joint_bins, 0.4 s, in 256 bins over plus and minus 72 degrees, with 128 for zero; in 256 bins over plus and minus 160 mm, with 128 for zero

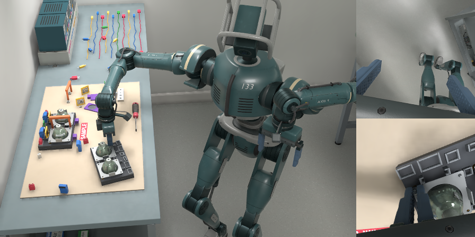R joints 71 75 -75 104 -96 88 -109, 418 -395 52, 0 0 -100, 66 75 0, 7. L joints -13 127 35 106 130 -96 34, 366 316 324, 0 0 -100, 0 -100 0, 110. Torso joints 375. Base. Camera 1443 740 1339, -63 -48 -61, -60 80 -1

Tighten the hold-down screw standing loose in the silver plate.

127 128 128 128 128 128 208 0 128 128 128 128 128 128 128 255 129 128 128 128
